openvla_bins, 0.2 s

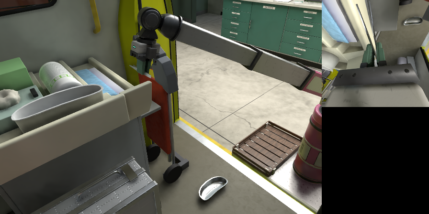R -67 -139 857, -15 89 42, 79 -15 59, 10. Camera 1118, -8 -82 -57

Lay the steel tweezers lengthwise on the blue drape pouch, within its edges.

91 121 128 127 127 129 1
